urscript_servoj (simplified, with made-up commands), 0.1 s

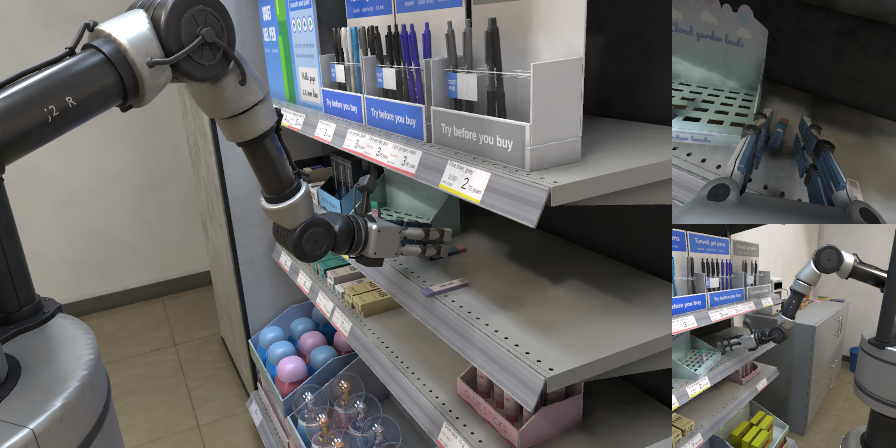R joints -72 65 93 -161 51 -7, 312 675 43, 52 80 -31, 84 -55 0, 40. Torso joints 21. Camera 570 -253 412, -40 86 -32, 92 39 -10
servoj([-1.2648, 1.1323, 1.6221, -2.8030, 0.8852, -0.1301])
rq_move(171)
set_torso([0.021])

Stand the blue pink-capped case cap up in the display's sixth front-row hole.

servoj([-1.2680, 1.1327, 1.6211, -2.7991, 0.8853, -0.1312])
